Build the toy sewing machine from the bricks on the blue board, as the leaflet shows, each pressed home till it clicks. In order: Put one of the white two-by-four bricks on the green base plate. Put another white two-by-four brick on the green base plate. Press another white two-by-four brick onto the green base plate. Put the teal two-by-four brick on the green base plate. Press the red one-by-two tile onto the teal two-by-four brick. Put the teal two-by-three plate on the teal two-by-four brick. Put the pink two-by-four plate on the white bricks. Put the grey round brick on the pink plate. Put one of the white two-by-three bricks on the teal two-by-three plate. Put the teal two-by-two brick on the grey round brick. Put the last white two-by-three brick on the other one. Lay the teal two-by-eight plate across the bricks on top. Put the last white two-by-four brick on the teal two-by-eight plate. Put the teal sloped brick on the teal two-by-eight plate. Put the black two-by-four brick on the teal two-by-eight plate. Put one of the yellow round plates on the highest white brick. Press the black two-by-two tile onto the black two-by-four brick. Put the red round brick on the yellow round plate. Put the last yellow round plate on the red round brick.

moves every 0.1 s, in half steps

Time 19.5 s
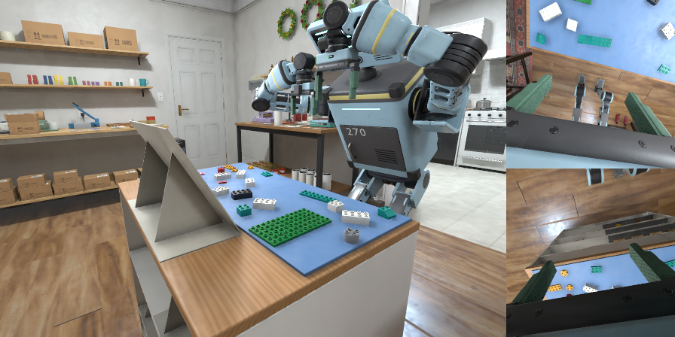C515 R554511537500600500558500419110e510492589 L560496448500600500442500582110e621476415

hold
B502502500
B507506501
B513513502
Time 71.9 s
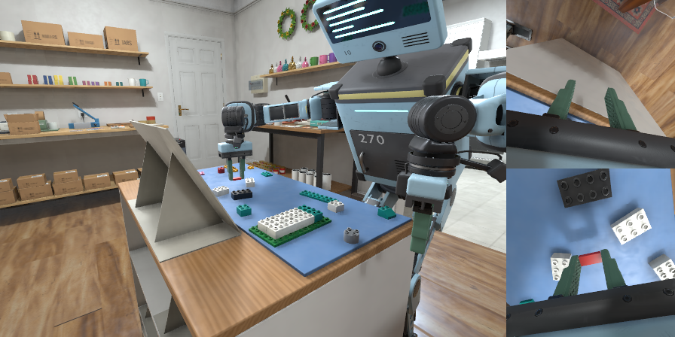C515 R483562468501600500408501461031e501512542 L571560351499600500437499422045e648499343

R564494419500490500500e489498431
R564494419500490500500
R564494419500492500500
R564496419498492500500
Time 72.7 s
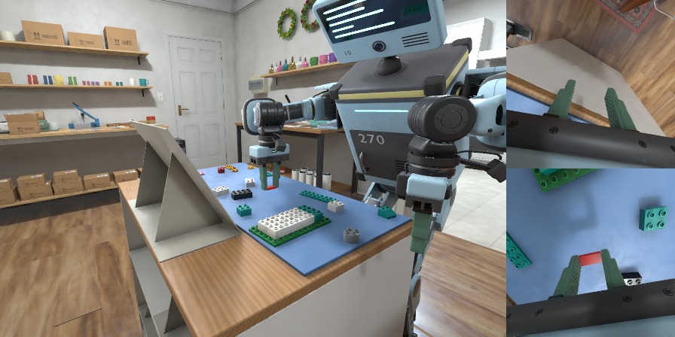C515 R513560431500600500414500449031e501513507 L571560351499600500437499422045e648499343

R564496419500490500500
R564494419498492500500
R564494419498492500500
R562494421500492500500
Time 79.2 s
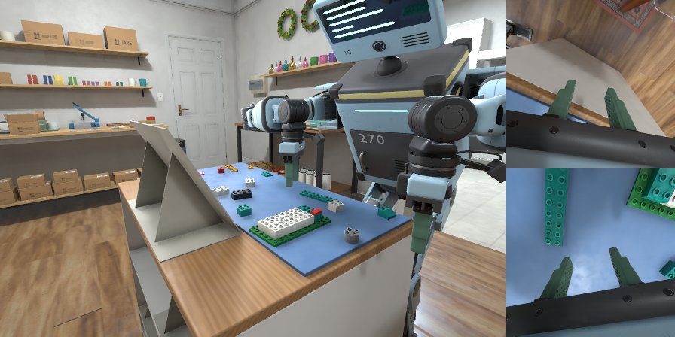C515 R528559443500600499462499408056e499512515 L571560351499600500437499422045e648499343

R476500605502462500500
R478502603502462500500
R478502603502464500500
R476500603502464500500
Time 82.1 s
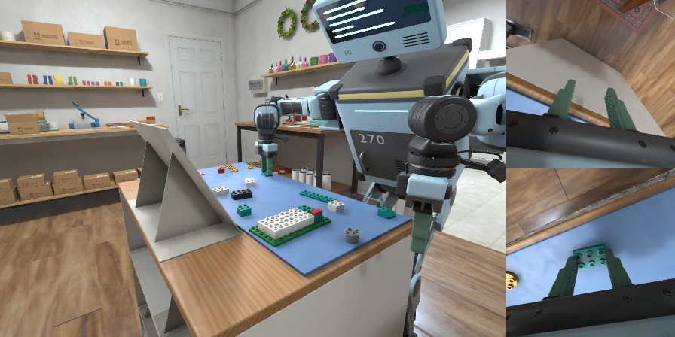C515 R512570513501600500543499410041e527503588 L571560351499600500437499422045e648499343

hold
R500498500
R500488500500500500495
R501476494500502500500
R505466469500510500500
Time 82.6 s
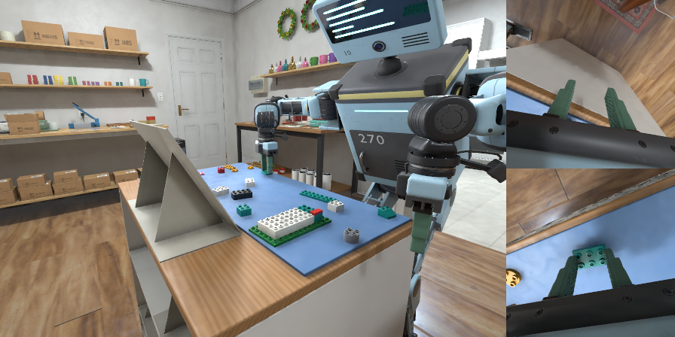C515 R512568512501600499543499410041e527502588 L571560351499600500437499422045e648499343

R510464441502520500500
R514476418502528500500
R517488406500534500500
R518494402500536500500e432516402
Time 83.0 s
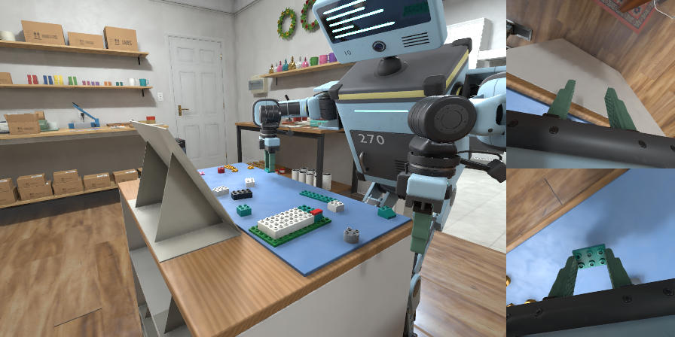C515 R515562499501600500528500404041e514507574 L571560351499600500437499422045e648499343

R518494400500538500500e439514396
R518494400500538500500
R518496402498536500500
R518494402498536502500
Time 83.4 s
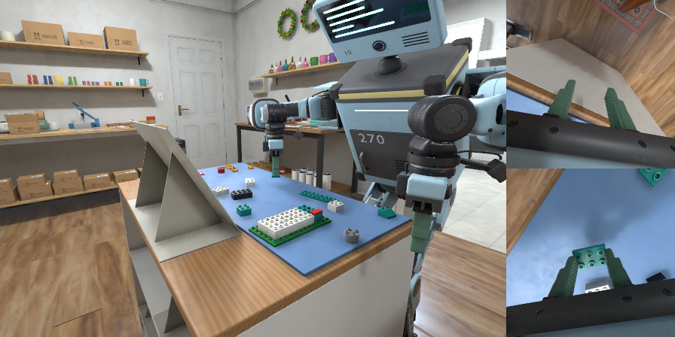C515 R519561475501600500497500400041e503510551 L571560351499600500437499422045e648498343

R518492400500538502500
R518494400500538500500
R516494402498536500500e492500396
R516494402498536502500e498496398
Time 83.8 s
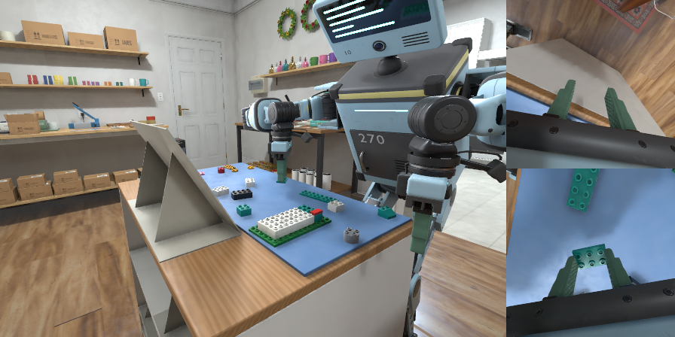C515 R523560454501600500470501405041e499512527 L571560351499600500437499422045e648498343

R518494402500536502500e506498397
R518494402500536500500e512500400
R518494402498536500500
R518494402498536502500
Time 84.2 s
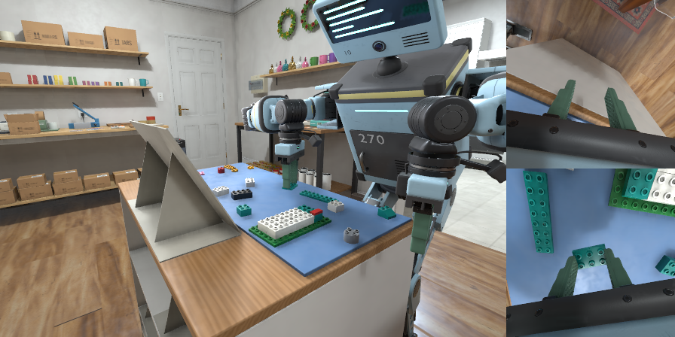C515 R527558432501600501445501416041e501512505 L571560351499600500437499422045e648499343

R518494402498536502500
R516494404498536500500
R515496406498534500500
R514502418500526502500
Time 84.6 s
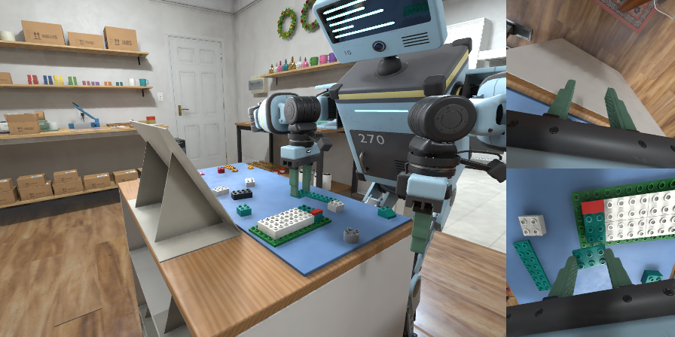C515 R531557412501600500425501434041e509511485 L571560351499600500437499422045e648498343

R512510439500516502500
R505516465498508500500
R499518488
R498512498
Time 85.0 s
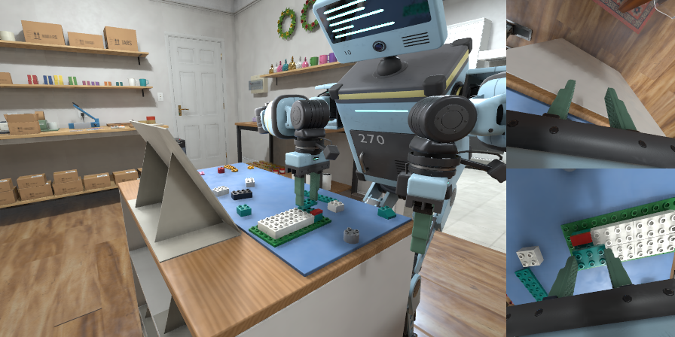C515 R533560403500600500420500440041e514511477 L571560351499600500437499422045e648498343

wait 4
R500500502
hold
hold
hold
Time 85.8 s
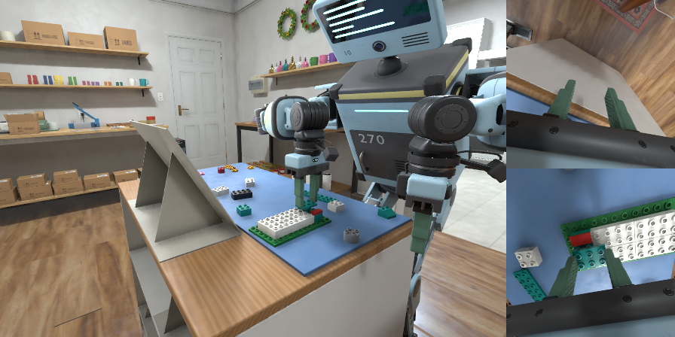C515 R533560403500600500420500440041e514512478 L571560351499600500437499422045e648498343

R500504500
R500508500
R500510502
R502508500
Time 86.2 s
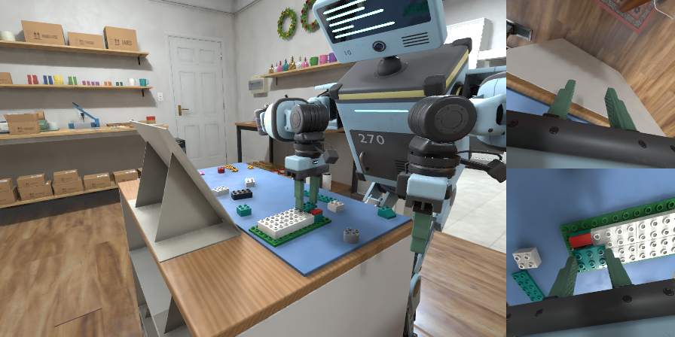C515 R533562403500600500420500440041e514513478 L571560351499600500437499422045e648498343

hold
R502502498
hold
R500502500
R500504500
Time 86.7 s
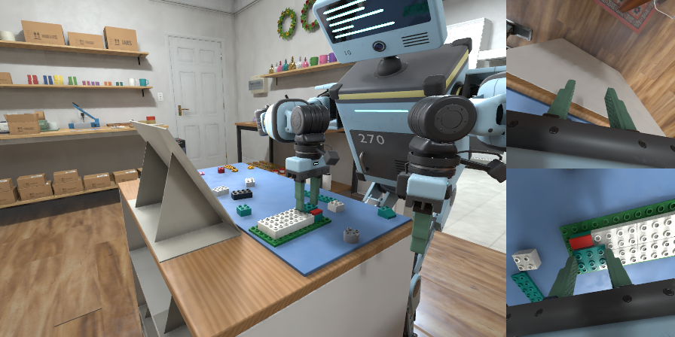C515 R533562403500600500420500440041e514513478 L571560351499600500437499422045e648498343

R500508500
R500514500
R500520500
R500524500
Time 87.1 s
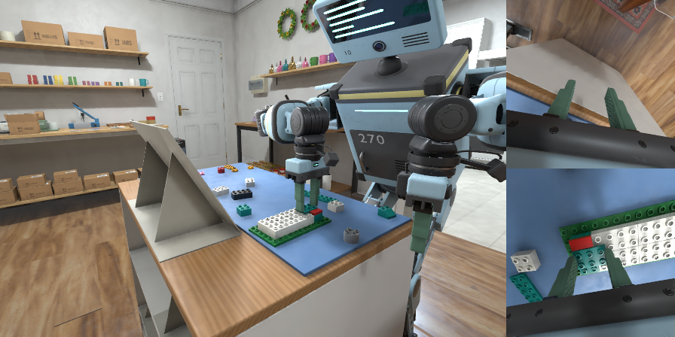C515 R533564403500600500420500440041e514514478 L571560351499600500437499422045e648498343

R500524500502498500500
hold
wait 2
R500512500
R500504500
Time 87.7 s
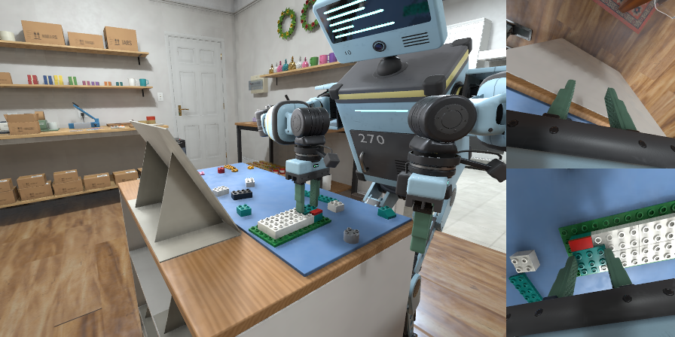C515 R533564403500600500420500440041e514514477 L571560351499600500437499422045e648499343

R500500500
R500500500500500500510
R500500500500500500505
hold
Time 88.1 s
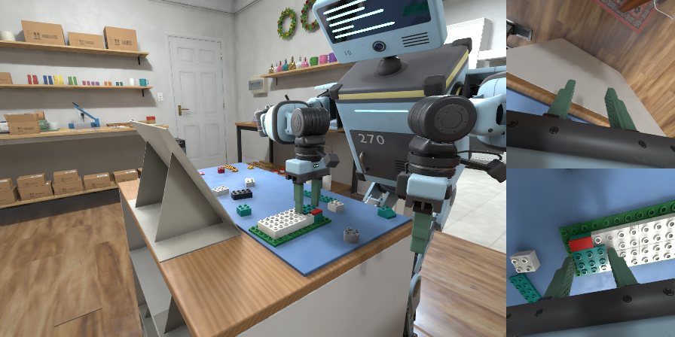C515 R533564403500600500420500440046e514514478 L571560351499600500437499422045e648498343

hold
R500498500
R500488500
R494476505
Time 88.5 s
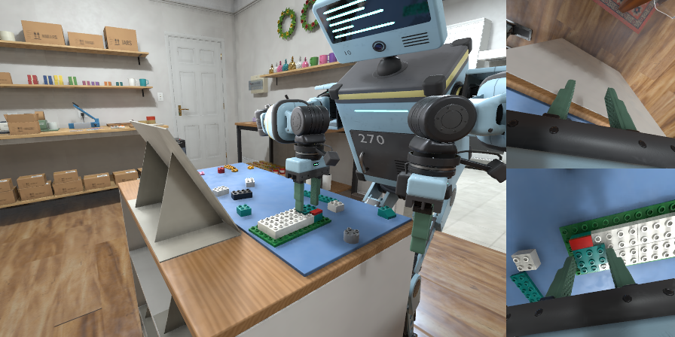C515 R533562403500600500420500440046e514513478 L571560351499600500437499422045e648498343

R479470526500502500500
R459472550500504498532
R443484570500506498500
R436496579500506500500
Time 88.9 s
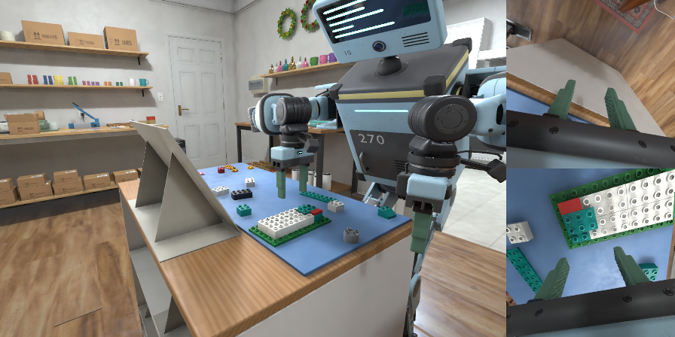C515 R525557412501600500419500442067e508511487 L571560351499600500437499422045e648498343

R434502583502508500500
R432504583502508500500
R432504581500506500500
R432504583500506500500
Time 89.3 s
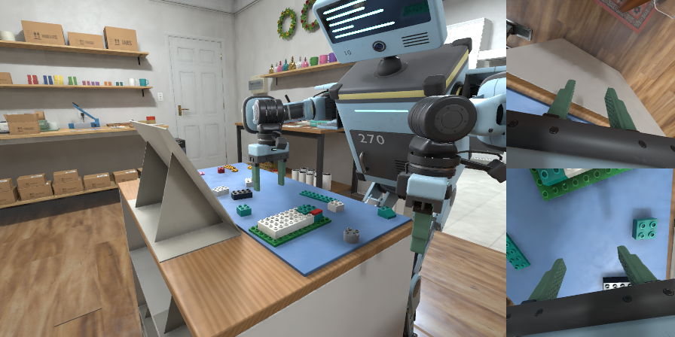C515 R509558432501600499416500446078e501512506 L571560351499600500437499422045e648498343

R432502583502508500500
R432502581502508500500
R432502581500506500500e496492579
R432504583500506500500e500492578
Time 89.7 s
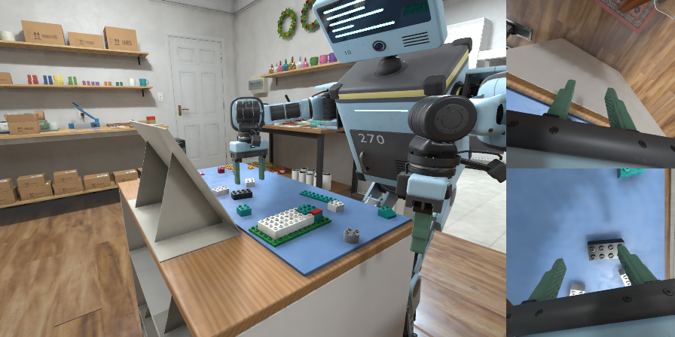C515 R494558450501600500413500451078e499511525 L571560351499600500437499422045e648498343

R432504583502508500500e504494576
R434504583502508500500e505492568
R432502581500508500500
R432502583500508500500
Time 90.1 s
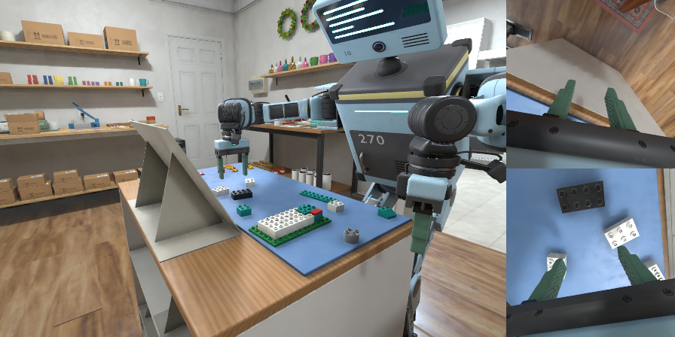C515 R479559468501600500410501456078e500510540 L571560351499600500437499422045e648499343

R432502583500506500500
R432502583502506500500
R432502581502508502500
R432502581500508502500
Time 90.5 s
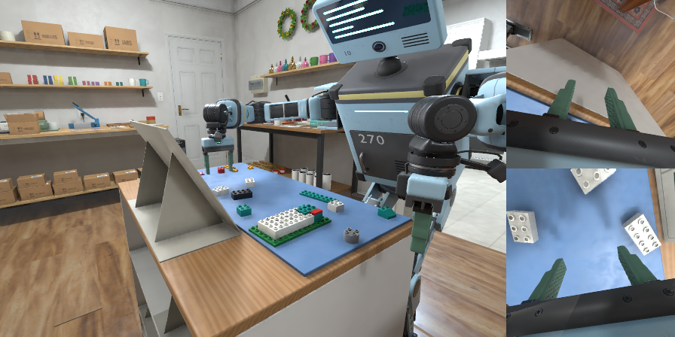C515 R464560485501600500408501461078e503509551 L571560351499600500437499422045e648499343

R434504583500508500500
R434504583500506500500
R432502583500506500500
R432502583502508502500
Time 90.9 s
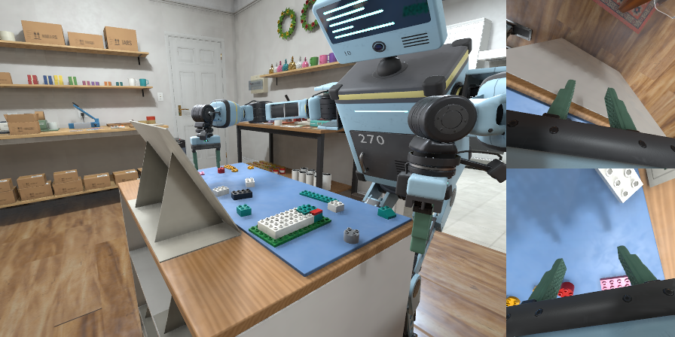C515 R450560503501600500406501466078e505509557 L571560351499600500437499422045e648499343

R434504581502508502500e503488506
R437504577500506500500e500488498
R446506564500504500500e499498492
R461514550502504500500
